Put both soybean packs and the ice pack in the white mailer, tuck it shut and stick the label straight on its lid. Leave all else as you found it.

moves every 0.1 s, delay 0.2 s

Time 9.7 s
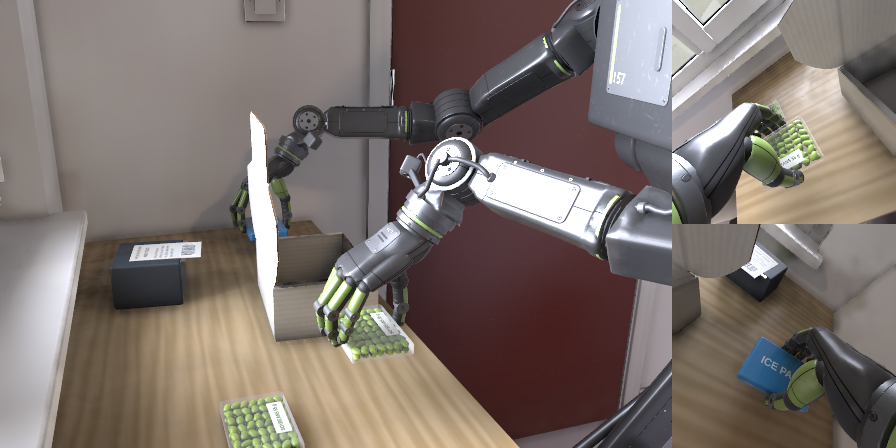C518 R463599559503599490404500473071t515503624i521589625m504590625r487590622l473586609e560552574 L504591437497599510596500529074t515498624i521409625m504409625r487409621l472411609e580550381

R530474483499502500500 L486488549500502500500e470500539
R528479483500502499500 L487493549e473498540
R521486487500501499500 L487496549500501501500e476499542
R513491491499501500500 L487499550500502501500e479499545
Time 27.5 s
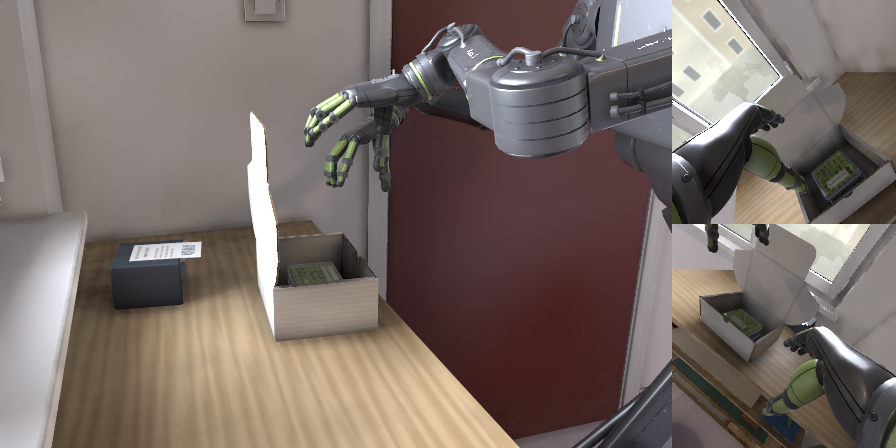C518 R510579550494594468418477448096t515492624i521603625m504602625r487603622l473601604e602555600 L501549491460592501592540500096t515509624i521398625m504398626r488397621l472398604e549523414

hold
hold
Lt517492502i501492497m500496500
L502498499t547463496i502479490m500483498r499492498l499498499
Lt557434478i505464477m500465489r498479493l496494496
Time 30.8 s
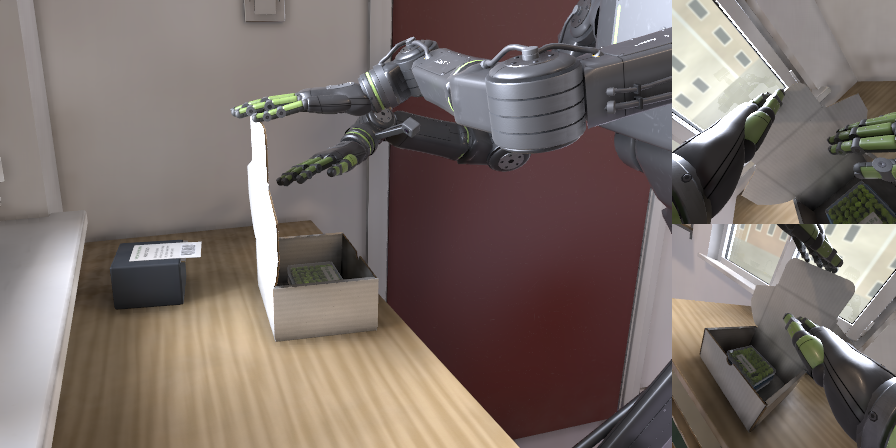C518 R494582517485586452437455437030t555604574i527643597m504653602r483645598l461620589e584567579 L482552490453588500588547498030t555396575i527356597m504347602r482355598l461379588e549524415

R497498496 L528514505500500502500
L528516506500500503500l499501500e503511502
L524518504500500503500r500499499l500503503e503511502
L519519503500500503500r500499499l500504503e503512503
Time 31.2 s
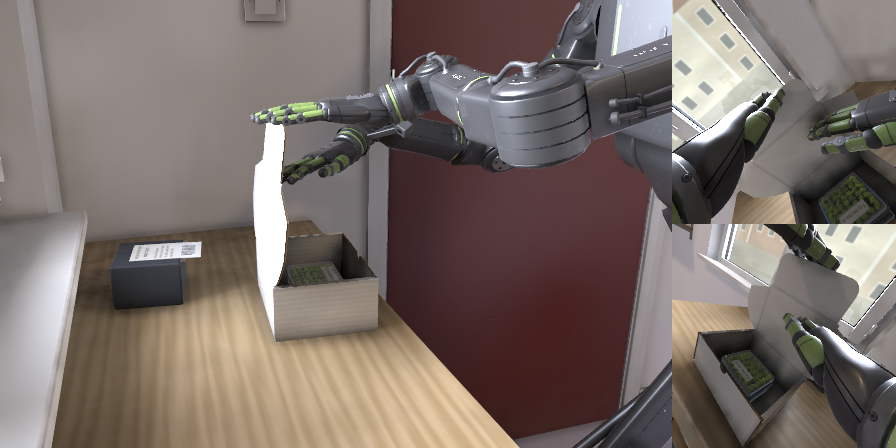C518 R492582515485587452437454437030t555604574i527643597m504653602r483645598l461620589e581567577 L491556492447585499585553498030t555396575i527355595m504347602r482355597l460375583e550528415

Rr499501499 L516519502499500503500i500502503r500499499l500504503
R500499499500500500500 L513519501499500503500r500501501l500504503
L511517501500500504500i500502502r500500499l499502500
L510516501500500505500r500500499
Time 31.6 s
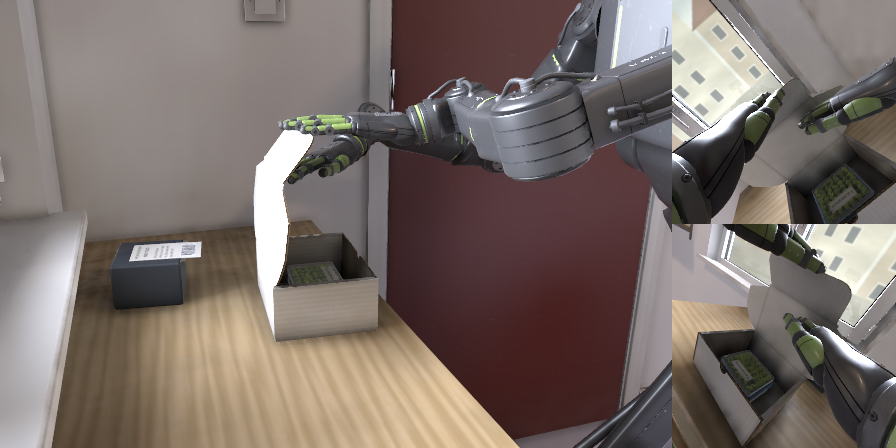C518 R491582515485586452437454437030t555604574i527643597m504653602r483645597l461620589e581567577 L497562493440580497580560496030t555396575i527355596m504347602r482354596l460377585e551533417

R502499500 L509515500499500505500r500501501l499500498
R503501506 L510515500499500504500i500502502l500501499
R504503513 L510516500500500503500l500501500
R506507524r498501499 L508518500500500502500i499503504e504509504
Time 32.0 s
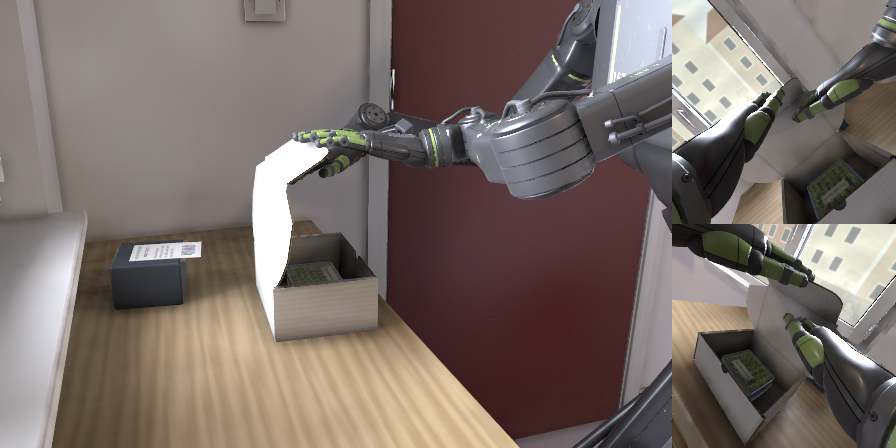C518 R492582516485586452437454437030t555604574i527643597m504653602r484645598l461620589e582567578 L501568494433574496574567495030t555396575i527355595m504347602r482355597l460377583e553538418

R508510532r499500500 L507519500500499500500e503508504
R509509534499501498500 L507519500501499495500i499503504l500500501e504508502
R509506532497503494500 L507517499502500491500l500500502e504507499
R507497524493507485500 L507512498503500487500i500503503e502503497
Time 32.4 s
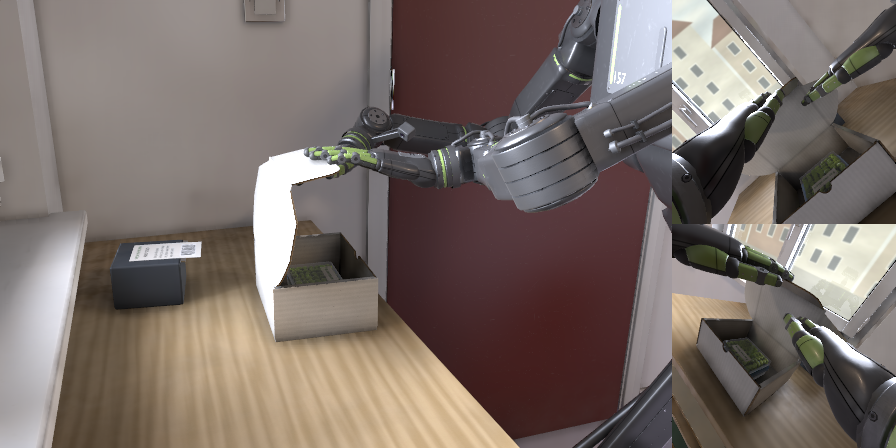C518 R495586529486586451436454438030t555604574i527643597m504653602r482645598l461620589e588566583 L504575495433574496575567495030t555396575i527356596m504347602r482355598l460377583e554542420

R505490517490511476500 L507509499504499484500i500504504l501502503e501501496
R505485513488513472500 L505503499504499484500i499503502m500501501l501500501e500498496
R505484512487514472500 L504496498503500484500e498495495
R503484511487514472500 L505485496502500489500i500499499m499503504l500499500e496491493
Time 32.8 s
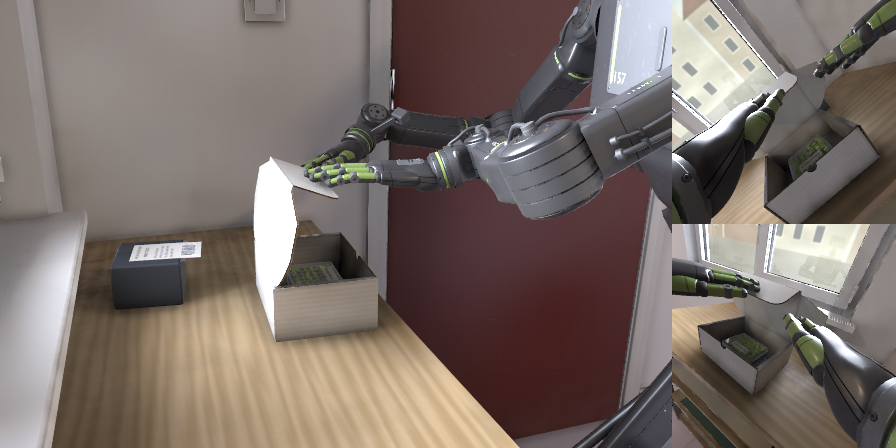C518 R498583538504580440416470455030t555604574i527643597m504653602r482645598l461620589e589562588 L506579495449586500586551498030t555396575i527359599m505344599r483354596l460378585e555542418

R500483508487513473500 L506474494502500494500m499504505r500502503e495487493
R491481503487512478500 L505467492i500498499m499504505
R481481498488512482500 L505467490503499498500i500499499r500501501
R476479495489512484500 L505468482510497495500i500499499m499502502r500499499
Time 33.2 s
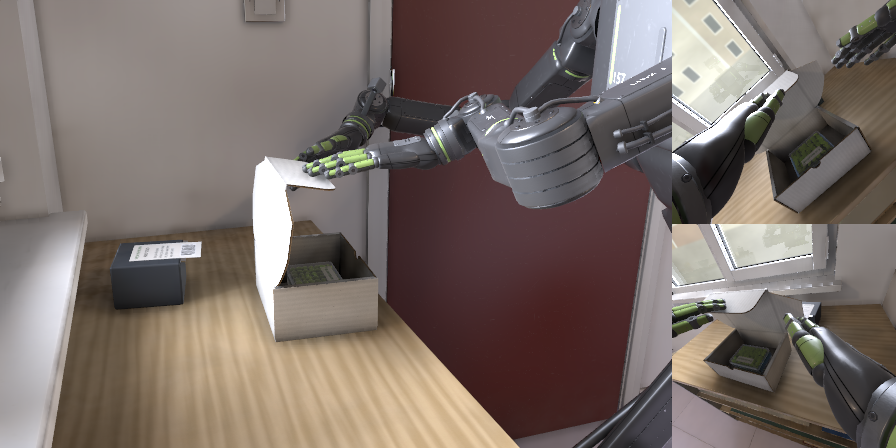C518 R497575541518561423403499477030t555604574i527643597m504653602r482645598l461620589e586559591 L509570494459591502591541499030t555396575i527357597m504347602r483355598l460377585e553537414

R474479494489512485500 L505470473517495492500m500500499r500499498
R473479492488511486500 L506473466522494491500m500499498r499500500e515498457
R472480489489511487500 L507475463525494490500r500501500
R470481482490510489500 L506476463526493490500
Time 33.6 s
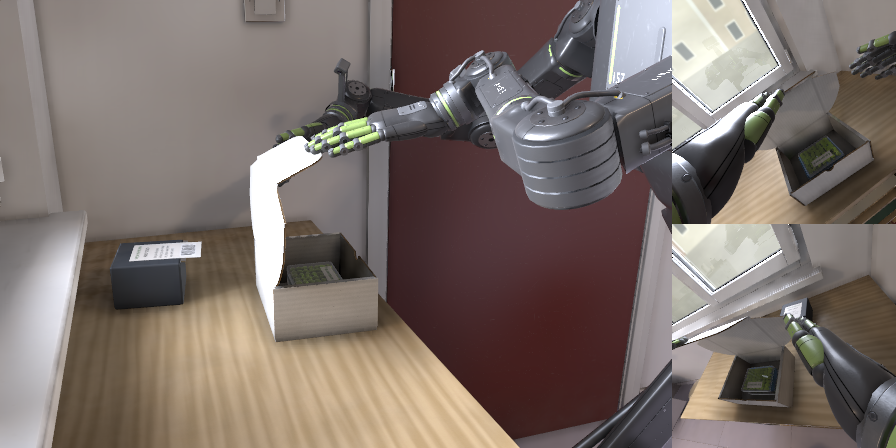C518 R485566538516542410402520492030t555604574i527643597m504653602r482645598l461620589e577556587 L511557484467592521594530513029t556396575i527356596m504348603r483355597l460377585e557535401

R467483475491509491500 L503479465525493490500
R465484471491508493500 L495488468525493492500
R465485471491507494500 L487496471526493494500
R472487475493506495500 L482502473525492495500e531509475
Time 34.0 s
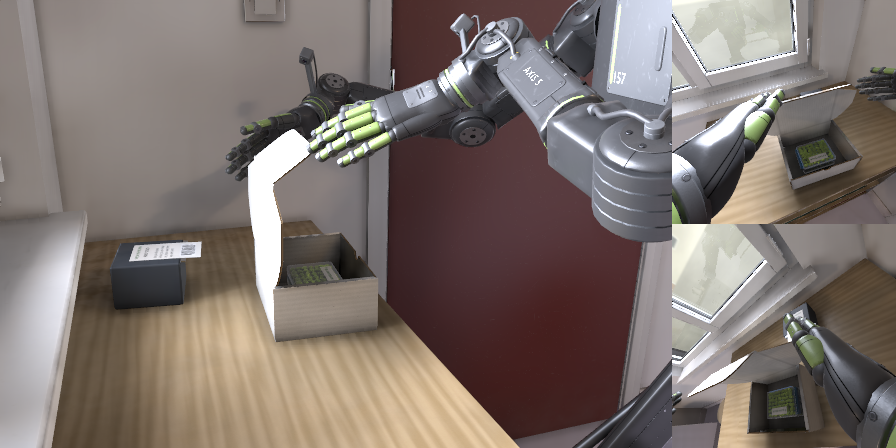C518 R470558528508526404406534501030t555604574i527643597m504653602r482645598l461620589e564554578 L512549470476581553595508531030t556396575i527356596m504347602r483355597l460377585e570537382

R481490482496504496500 L480504475525491496500e527508481
R491495491498502498500 L480505477525491496500
L478506479525491496500
L471506486523492497500
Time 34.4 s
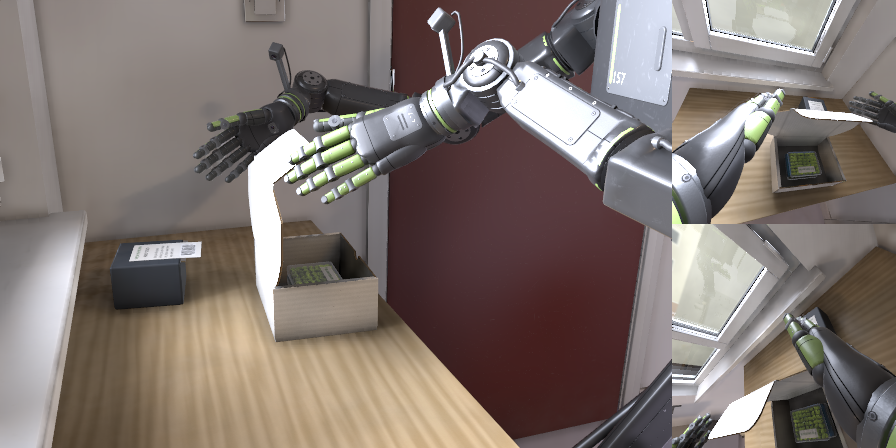C518 R460554520504518402409541504030t555604574i527643597m504653602r482645598l461620589e557551570 L502550459473557577590486541030t556396575i527356596m504347602r483355597l460377585e582542373

L464507496520492498500
L459507503518492498500
L458508506517492498500
L465506506514494498500e484510523
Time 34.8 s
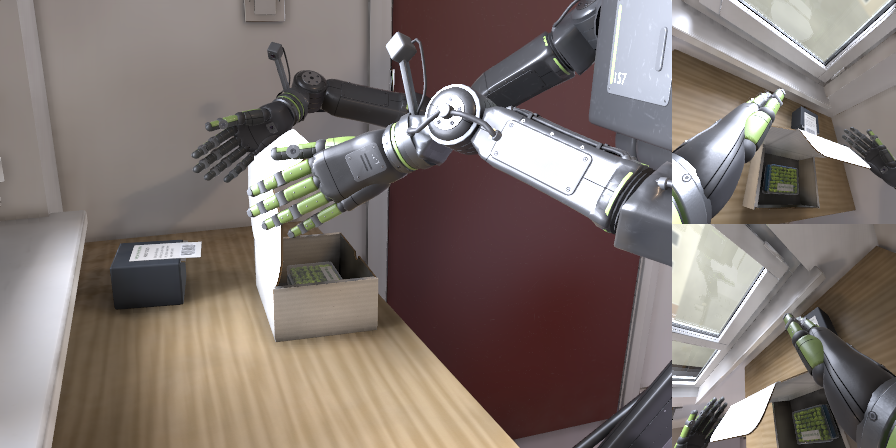C518 R460554520504518402409540504030t555604574i527643597m504653602r482645598l461620589e557551570 L487552456465531588584469544030t556396575i527356596m504347602r483355597l460377585e583549378

L476504505510495499500e488505517
L489500502e493503510
L499500501501499500500
L501499500
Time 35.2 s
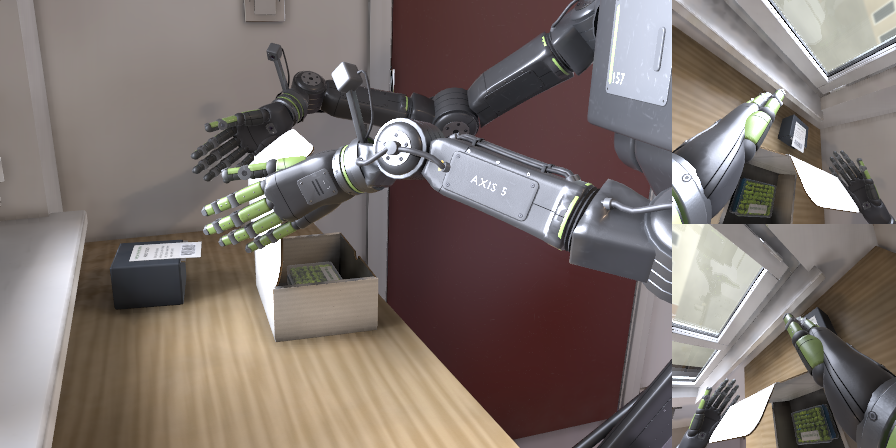C518 R460554520504518402409540504030t555604574i527643597m504653602r482645598l461620589e557551571 L475554458459518590580460544030t555396575i527356596m504347602r483355597l460377585e578552385

hold
hold
hold
hold
hold
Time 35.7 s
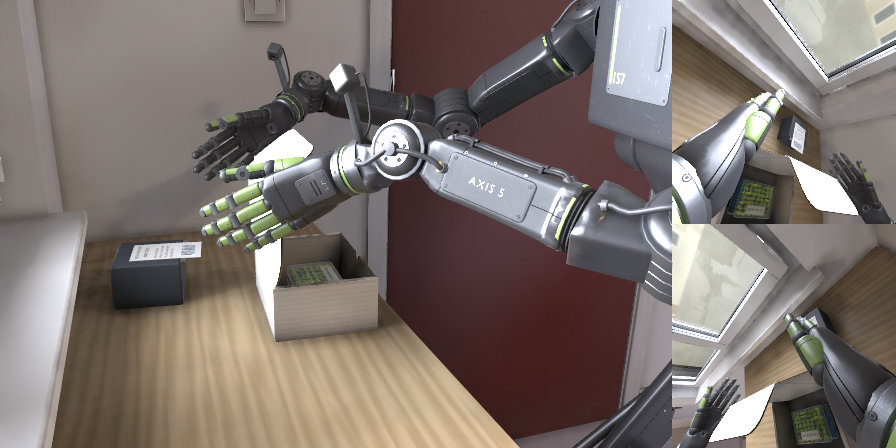C518 R460554520504518402409540504030t555604574i527643597m504653602r482645598l461620589e557551571 L475554458459518590580460545030t555396575i527356596m504347602r483355597l460377585e578552386

hold
R502498496 L501499504
R504498493 L502499507
R508499490 L504499510
R511499488 L506499512500499500500
R515499490 L510499512
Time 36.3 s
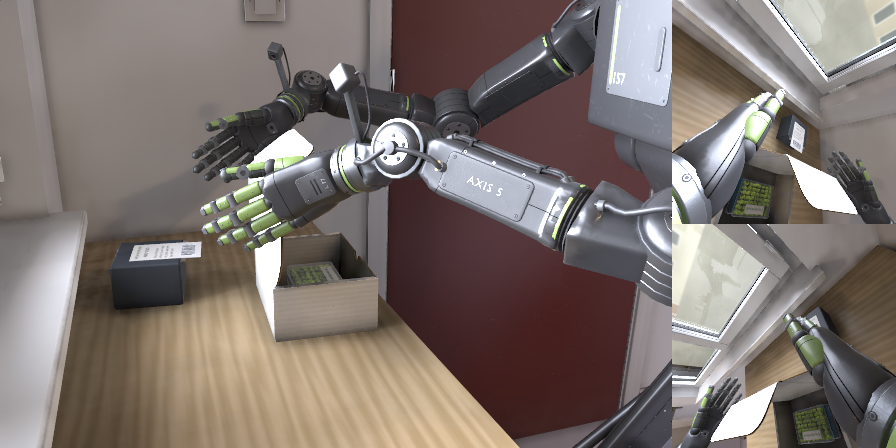C518 R461554518504518402409540504030t555604574i527643597m504653602r482645598l461620589e558552571 L475554460459518590580460545030t555396575i527356596m504347602r483355597l460377585e577553387

R519499494 L515499513l500502502
R522500495 L518499514
R523500496l499503496 L519498514l500501501
R523500496 L519499514l500499499
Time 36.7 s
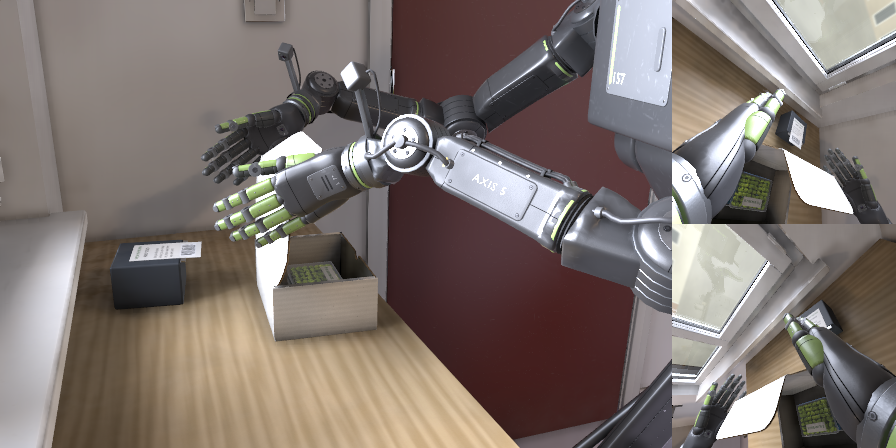C518 R468554514503518402409540504030t555604574i527643597m504653602r482645598l461621588e563556574 L479554465458519589580460546030t555396575i527356596m504347602r483355597l460378586e579557390

R522499494l499503495 L517499516l500499498
R520499490499502500500 L513499518500498500500l500499498e501508512
R517500487499504500500l500502495 L509500518500496500500
R513500485499505499500l500502495 L504499519501495500500l500501500
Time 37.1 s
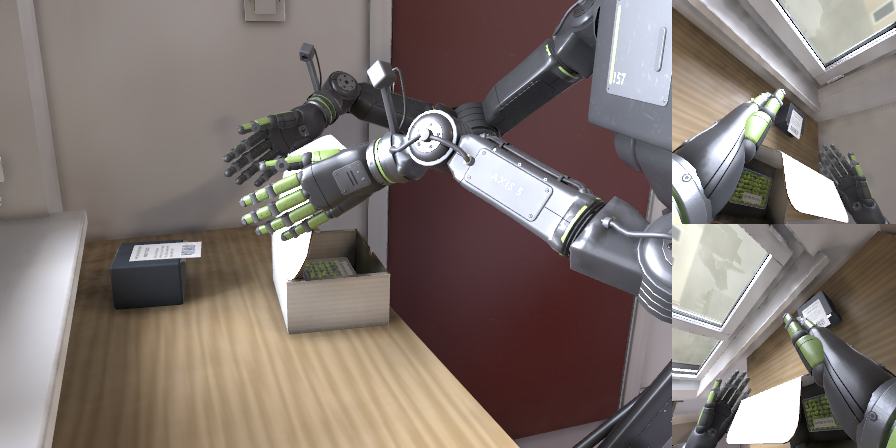C518 R477554512503518402408540505030t555604574i527643597m504653602r482645598l460622587e571560577 L487554472458518589579460546030t555396575i527356596m504347602r483355597l460377585e581561393

R509501482498507498500l500501496 L500498520502493499500l500501501
R503500481497509497500l500500501 L495498518504491498500l500503503
R498497483496510495500 L491497515506489497500
R497495484494511495500l500498503 L491496512508489498500
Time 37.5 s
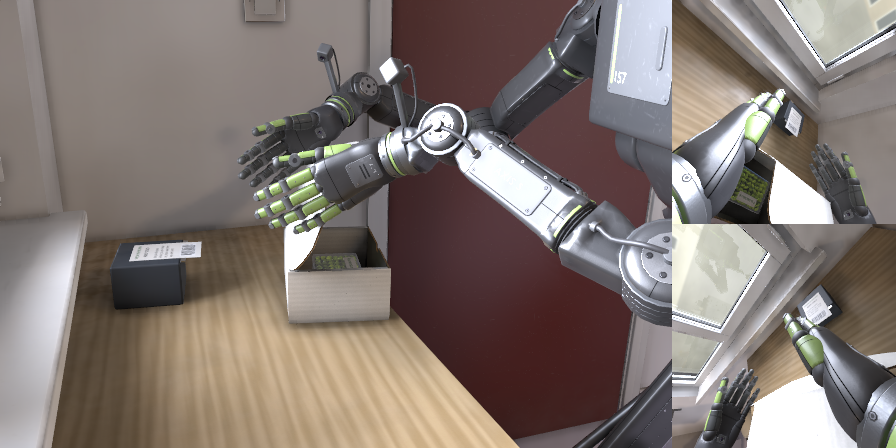C518 R481554506493518402410541514030t555604574i527643597m504653602r482645598l460624582e574563576 L487554479450518584574459553030t555396575i527356596m504347602r483355597l460376583e580566404

R497494488493511496500l500499501 L492496510508489499500e498507527
R499495491494509497500 L495496508507491500500
R500496494495506499500 L497497506505494500500
L499499503503497500500l499500502
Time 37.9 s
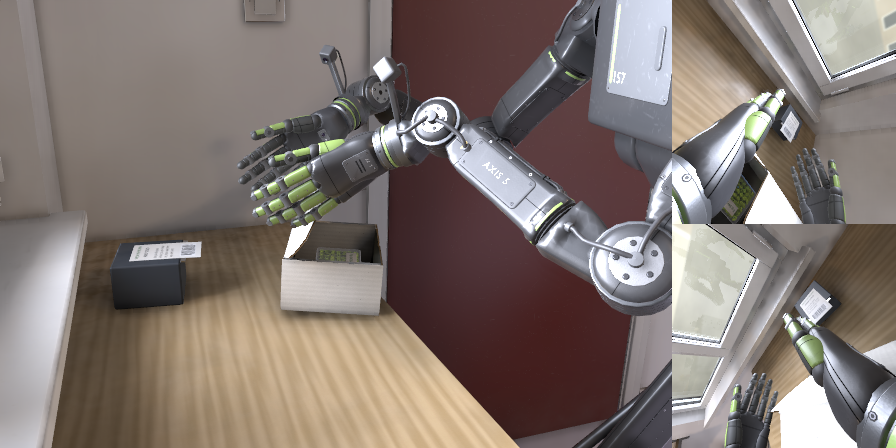C518 R479553500479511403416549523030t555604574i527643597m504653602r482645598l460622585e574567570 L483552483438511577565452559030t555396575i527356596m504347602r483355597l461378585e579569415

R501499499499501500500
hold
Ll500501501
hold
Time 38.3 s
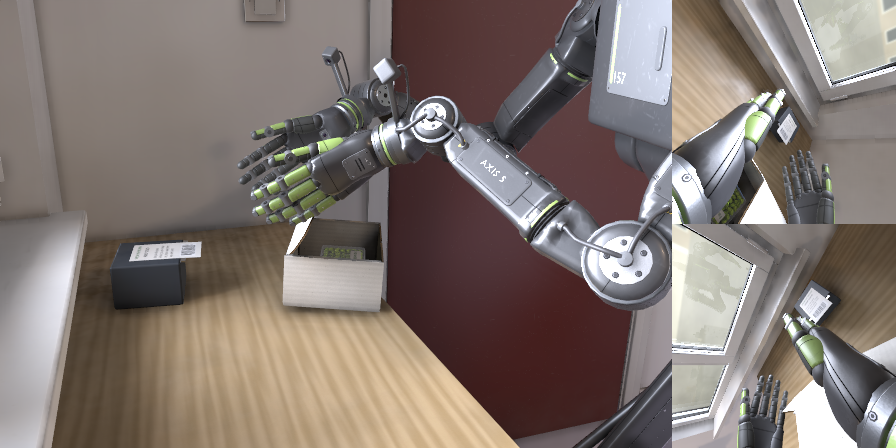C518 R478552499476508403418551525030t555604574i527643597m504653602r482645598l460622585e574568569 L482552484435509575562450560030t555396575i527356596m504347602r483355597l460377586e579570417

Ll500500499
Ll499499498
hold
R499498499 L500499497l499498497
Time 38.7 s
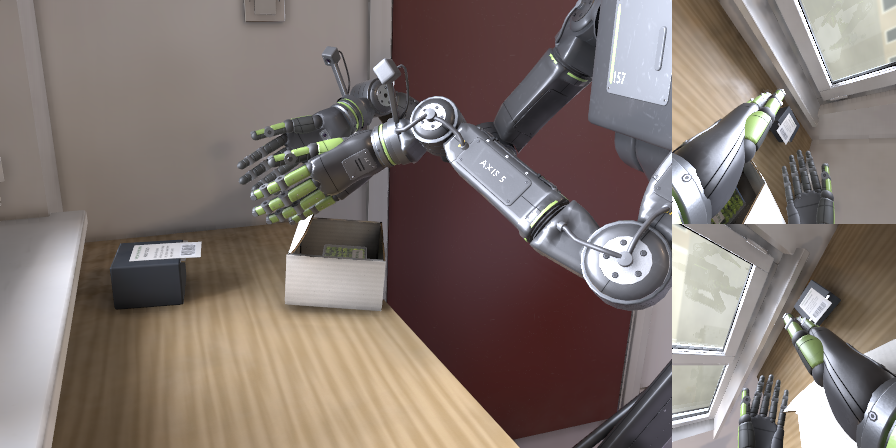C518 R478552499476508403418551525030t555604574i527643597m504653602r482645598l460622585e575568569 L482552484435509575562450560030t555396575i527356596m504347602r483355597l461379588e579570417

R497496499 L499499494
R493492500 L497499489l499497496
R490489500 L497499485499500500500
R489484500 L501501482497503500500l500498497
R489479500 L507502480494506501500
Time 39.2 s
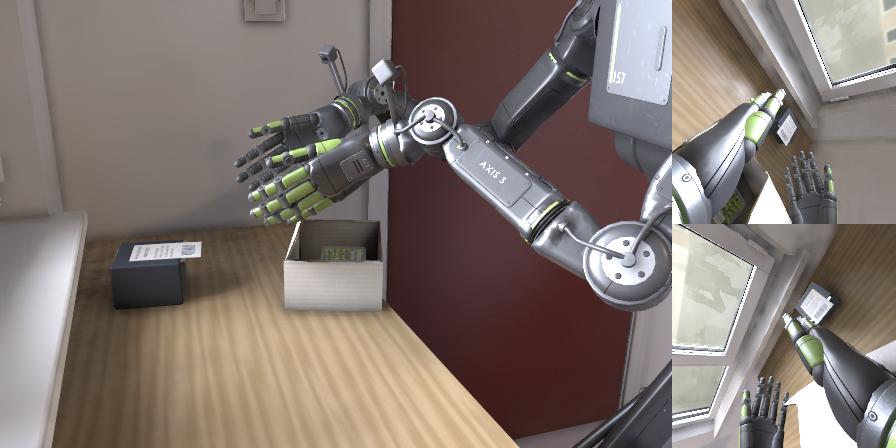C518 R476550499476508403417551525030t555604574i527643597m504653602r482645598l460622585e571566568 L481552481435509575562450560030t555396575i527356596m504347602r483355597l460379588e579569415

R490474500 L515504480491508501500
R491472502501499501500 L521507482488510501500e507489462
R490474507502496501500 L524507484487512501500
R488479513503493502500 L524507485487513501500
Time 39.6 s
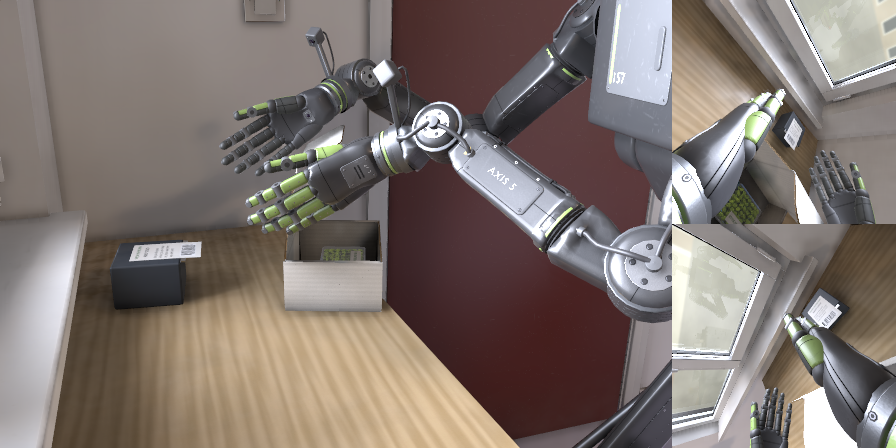C518 R471541499476508403417551525030t555604574i527643597m504653602r482645598l460622585e564561567 L485555473442517580568457559030t555396575i527356596m504347602r483355597l461380588e582566401

R484486520504489504500 L525507486486513502500
R481492526505486505500 L525507486486512502500
R481494527505486505500 L525508489486512501500
R484496523504487504500 L524508492486512501500
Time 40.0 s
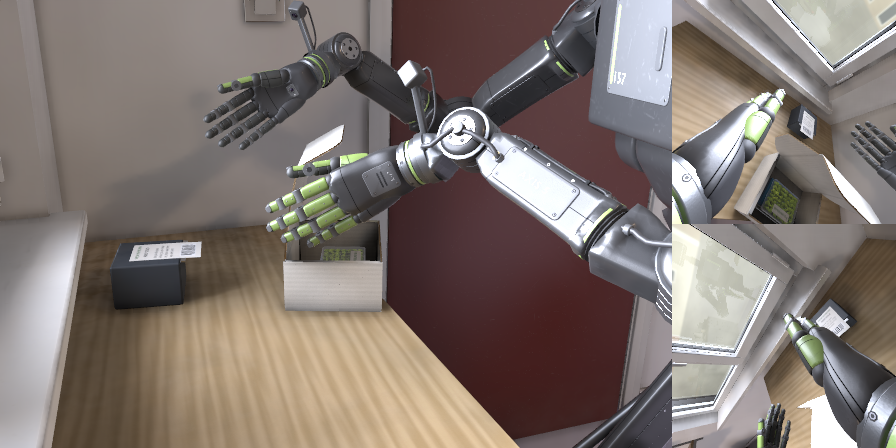C518 R464534506489512401413546515030t555604574i527643597m504653602r482645598l460622585e556551569 L496559467457533584580471553030t555396575i527356596m504347602r483355597l461380588e587560385

R489497516503490503500 L524509494486511502500
R494498510502494502500 L524509497486511502500e504484483
R498499505 L525509499486511502500
R500499501501500501500 L524509500486511502500
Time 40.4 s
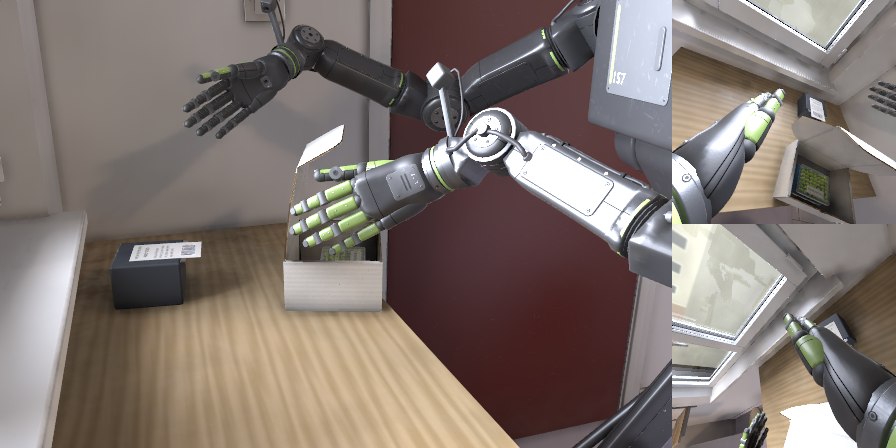C518 R459533515506517402409541501030t555604574i527643597m504653602r482645598l460622585e550542568 L507564464471551581589483543030t555396575i527356596m504347602r483355597l461380588e590553376

L524510501486512502500
L524509501486512502500
R501499500 L524509500486511501500
L524509501486511501500
